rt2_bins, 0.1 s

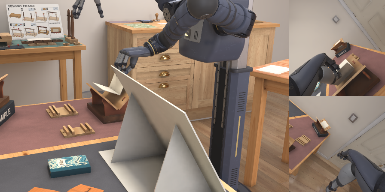R 481 -291 334, 0 0 -100, 100 0 0, 96, tips 15 -12 123, 21 106 124, 4 106 125, -13 107 122, -28 104 102. L 491 70 152, 45 0 -89, -87 20 -44, 0, tips 15 -39 124, 21 -53 125, 4 -50 125, -12 -47 121, -28 -49 109. Base. Camera 1067 1366 510, -44 -84 -30, -89 46 2

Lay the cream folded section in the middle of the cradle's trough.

0 128 128 128 128 128 128 0 128 128 128 128 128 128 128 128 128 128 128 128 128 128 128 128 128 127 128 128 128 255 128 128 128 128 128 128 128 128 128 128 128 128 128 128 128 128 128 128
